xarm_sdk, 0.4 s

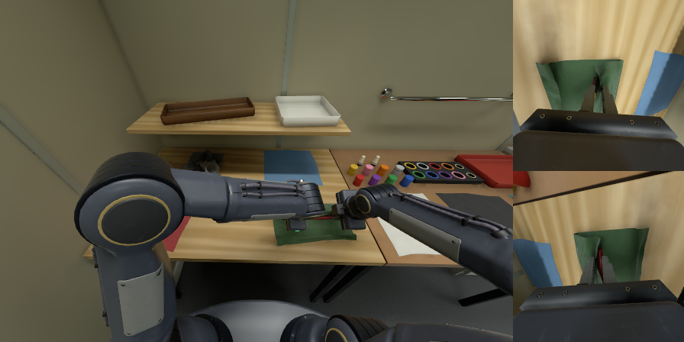R 392 -276 40, 43 0 -90, -90 0 -43, 13. L 390 -112 39, 43 0 -90, 90 0 43, 13. Base. Head 0 42. Camera 55 -1 549, 74 0 -67, 0 -100 0
right.set_servo_cartesian([391.8, -275.8, 39.6, -154.8, -0.1, -89.8])
right.set_gripper_position(102)
left.set_servo_cartesian([390.2, -112.5, 39.4, 154.8, -0.1, 90.2])
left.set_gripper_position(103)
base.move(0.0, 0.0, 0.0)
head.move(-0.1, 42.1)

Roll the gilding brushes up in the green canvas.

right.set_servo_cartesian([385.4, -275.3, 34.5, -156.3, 0.0, -89.8])
left.set_servo_cartesian([383.5, -112.4, 34.6, 156.0, -0.2, 90.1])
head.move(-0.1, 42.2)
